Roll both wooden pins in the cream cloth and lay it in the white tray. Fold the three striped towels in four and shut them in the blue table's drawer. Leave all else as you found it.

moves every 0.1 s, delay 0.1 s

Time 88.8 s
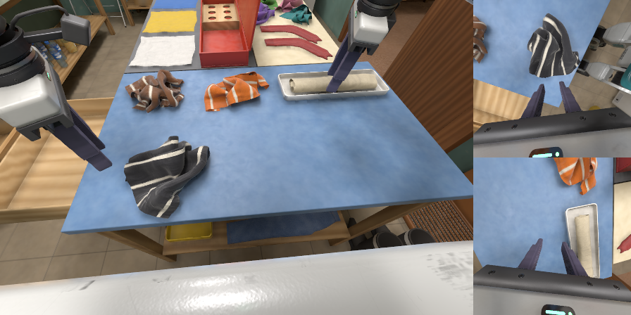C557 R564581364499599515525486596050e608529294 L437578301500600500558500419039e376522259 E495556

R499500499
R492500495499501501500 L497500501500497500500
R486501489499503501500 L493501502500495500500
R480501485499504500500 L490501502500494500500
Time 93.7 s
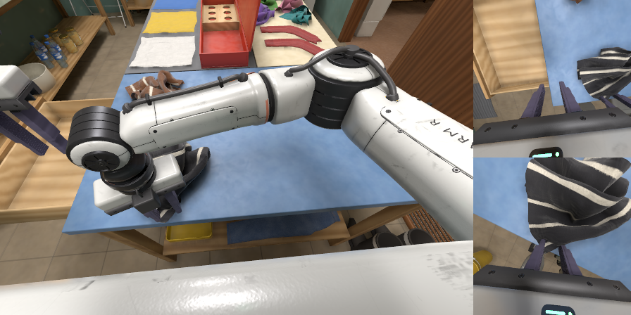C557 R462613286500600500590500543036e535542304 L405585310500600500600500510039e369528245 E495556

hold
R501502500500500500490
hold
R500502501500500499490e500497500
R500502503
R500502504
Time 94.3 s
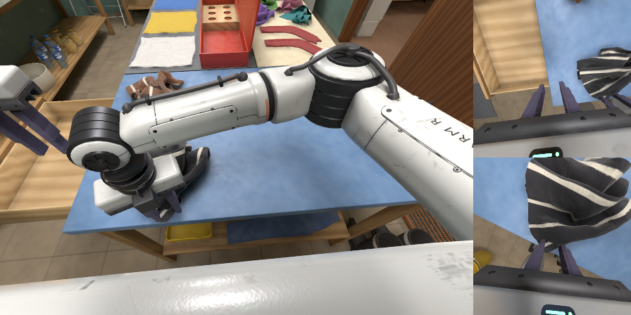C557 R462614286500600500590500544036e534541304 L405585310500600500600500510039e369528245 E495556

R500502504500500500490
R501502504500500500490
R501502503500500500490
R500502502500500500492
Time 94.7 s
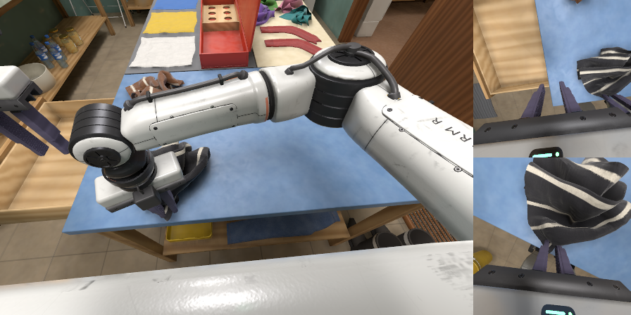C557 R462614287500600500590500544013e535541304 L405585310500600500600500510039e369528245 E495556

R500502502500500500493
hold
R500502501500501500495
hold
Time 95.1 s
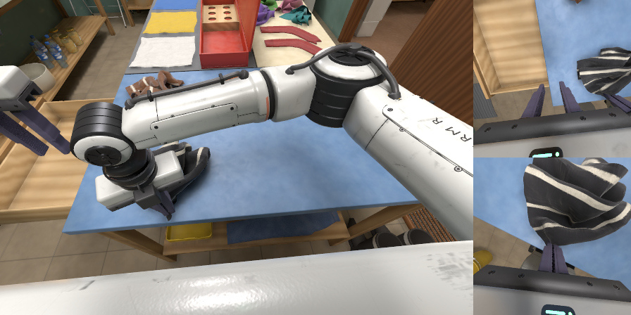C557 R462614288500600500590500544000e535541304 L405585310500600500600500510039e369528245 E495556

hold
hold
R501495502
R502487503
R503480503
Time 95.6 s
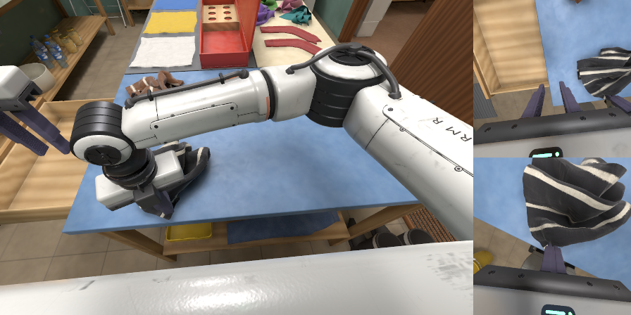C557 R462613288500600500590500543000e535541304 L405585310500600500600500510039e369528245 E495556

R503477503
R502480502
R501484502
R501491501
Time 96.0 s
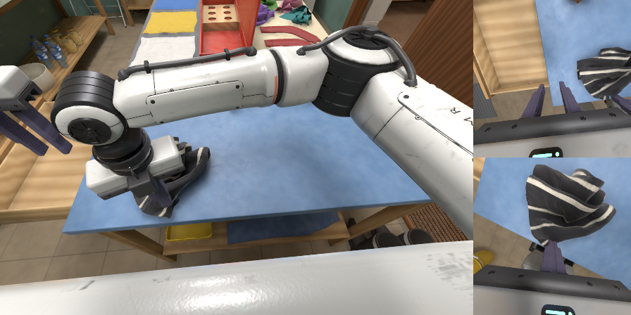C557 R463604289499600500590501543000e537536305 L405585310500600500600500510039e369528245 E495556

hold
hold
hold
R500500500500496500500
R500500499500493500510
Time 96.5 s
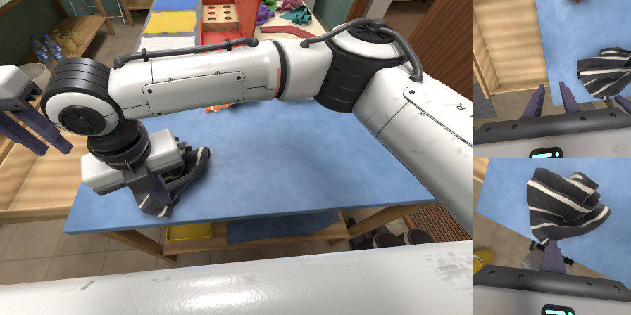C557 R463601289500600500590500543000e537535305 L405585310500600500600500510039e369528245 E495556

R500501498500492500507
R500501498500490500509
R500500499500488500500
R499500498500487500510
